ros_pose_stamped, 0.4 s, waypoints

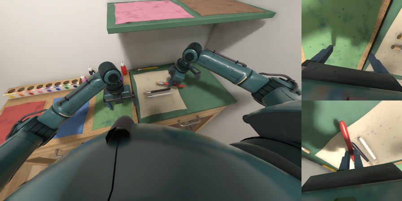R 486 -222 856, 21 21 -96, -90 43 -11, 13. L 412 61 830, 0 0 -100, 0 -100 0, 110. Base. Head -13 54. Camera 100 -16 1269, 57 -13 -81, -22 -97 0
right_pose: {position: {x: 0.4861, y: -0.2216, z: 0.8559}, orientation: {x: -0.535, y: 0.831, z: 0.029, w: 0.147}}
right_gripper: {position: 0.0134}
left_pose: {position: {x: 0.4117, y: 0.0608, z: 0.8300}, orientation: {x: 1.000, y: 0.000, z: 0.000, w: 0.000}}
left_gripper: {position: 0.1100}
base: {forward: 0.0000, left: 0.0000, turn_left: 0.000}
head: {pan: -0.226, tilt: 0.945}

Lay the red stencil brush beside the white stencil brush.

right_pose: {position: {x: 0.4429, y: -0.1786, z: 0.8568}, orientation: {x: -0.642, y: 0.752, z: 0.048, w: 0.141}}
right_gripper: {position: 0.0105}
left_pose: {position: {x: 0.4118, y: 0.0608, z: 0.8299}, orientation: {x: 1.000, y: 0.000, z: 0.000, w: 0.000}}
